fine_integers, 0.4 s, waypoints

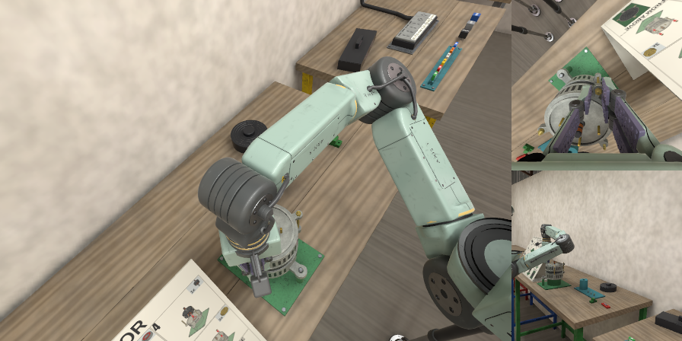R 479 256 182, 1 0 -100, 42 91 0, 16. Base. Camera 311 326 700, 53 -31 -79, -61 -79 -10
47941,25638,18191,6799,30611,-31,1623,0,0,0

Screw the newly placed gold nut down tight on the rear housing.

48086,25747,18674,-6848,30626,-3,1637,1,-16,-1
